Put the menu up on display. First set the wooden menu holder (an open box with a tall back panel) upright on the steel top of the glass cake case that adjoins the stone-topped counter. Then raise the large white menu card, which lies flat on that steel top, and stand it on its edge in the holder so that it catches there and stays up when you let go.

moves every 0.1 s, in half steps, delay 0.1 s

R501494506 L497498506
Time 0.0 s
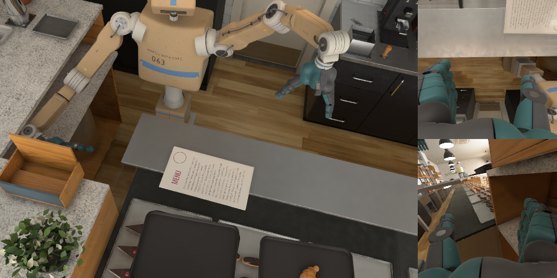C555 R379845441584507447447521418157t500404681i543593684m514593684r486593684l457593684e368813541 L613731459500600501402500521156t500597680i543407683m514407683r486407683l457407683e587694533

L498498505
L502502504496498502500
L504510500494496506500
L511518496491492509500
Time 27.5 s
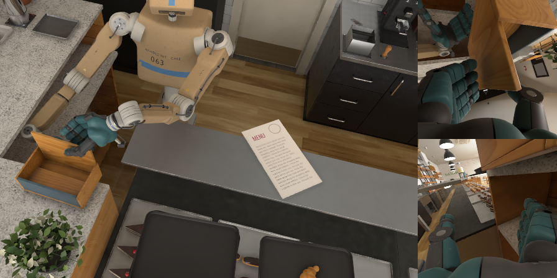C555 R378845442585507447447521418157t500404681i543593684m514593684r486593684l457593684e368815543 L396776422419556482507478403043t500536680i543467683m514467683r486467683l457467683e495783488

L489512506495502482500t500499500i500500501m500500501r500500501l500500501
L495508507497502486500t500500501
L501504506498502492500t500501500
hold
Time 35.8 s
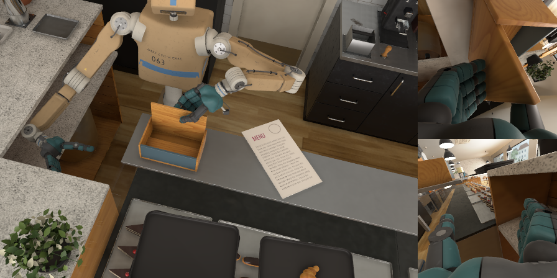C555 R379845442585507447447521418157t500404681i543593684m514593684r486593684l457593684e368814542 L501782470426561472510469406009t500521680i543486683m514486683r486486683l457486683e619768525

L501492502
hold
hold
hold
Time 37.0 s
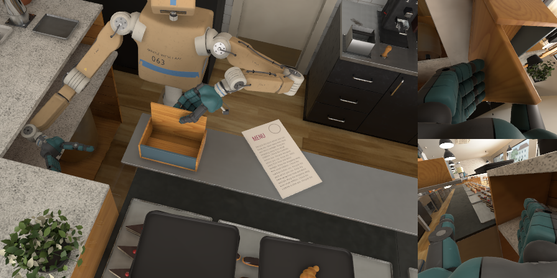C555 R379845442584507447447521418157t500404681i543593684m514593684r486593684l457593684e368813541 L500782470426561472509468406016t500524680i543482683m514482683r486482683l457482683e618772523

Lt500516499i500484500r500488500l500488500
L503498505t500511499i500491500
Lt500502500
Li500499500
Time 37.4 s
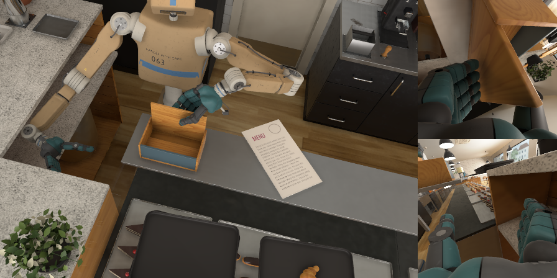C555 R379845442585507447447521418157t500404681i543593684m514593684r486593684l457593684e368813541 L500783470426561472510468406042t500538680i543469683m514469683r486469683l457469683e618772523

Lt500497500
hold
L506492503t500500501i500498500m500498500r500498500l500498500
L519472501506506499500
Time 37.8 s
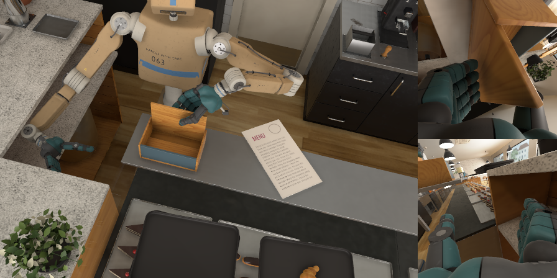C555 R379845442585507447447521418157t500404681i543593684m514593684r486593684l457593684e368813541 L500782470426561472510468406041t500536680i543469683m514469683r486469683l457469683e618772523

L533446498514514497500
L544426492518520495500
L544416485514522497500
L528422464501512502500
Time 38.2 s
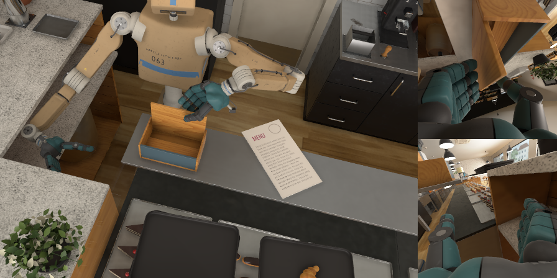C555 R379845442584507447447521418157t500404681i543593684m514593684r486593684l457593684e368813541 L508768467425565488496479402043t500536681i543467683m514467683r486467683l457467683e615766517

L511432441489502508500
L500440429479494511500
L495446423472488515500
L490456428469486514500i500501500
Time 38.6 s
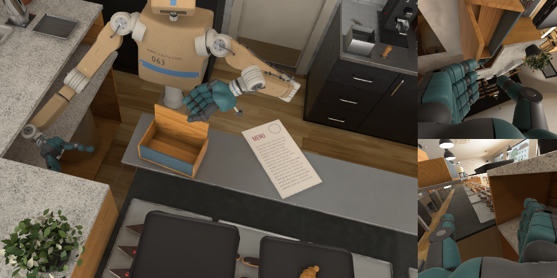C555 R379845442584507447447521418157t500404681i543593684m514593684r486593684l457593684e368814542 L509755452421557479501466406045t500536681i543466683m514466683r486466683l457466683e610768509

L492470436466486514500m500501500r500501500l500501500
L490494457466488512500
L492516481467488511500
L496526500466488509500
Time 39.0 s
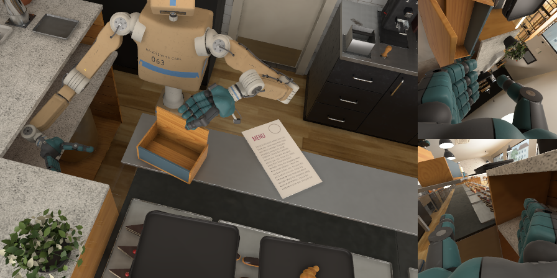C555 R378845441584507447447521418157t500404681i543593684m514593684r486593684l457593684e368814542 L506753441419545462511448415044t500536681i543467683m514467683r486467683l457467683e610771510

L501528506465488510500
R503494505 L505518502466488512500
L512520489467488511500
L516526475466490512500i500497501
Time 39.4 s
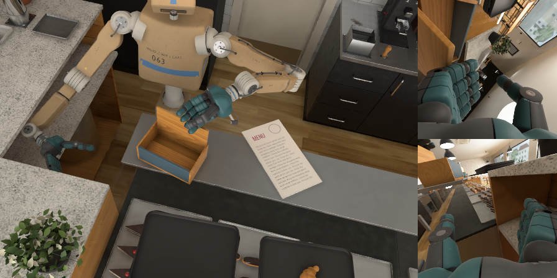C555 R379844443584507447447521418157t500404681i543593684m514593684r486593684l457593684e368813540 L507754442422527444524429434041t500536681i543469683m514469683r486469683l457469683e620766525

L522534465463492516500
L535548465461496521500i500496501
L553564467461496525500i500494501
R503502489 L506504485501500502500t500498500i500494502m500496501r500496501l500496501
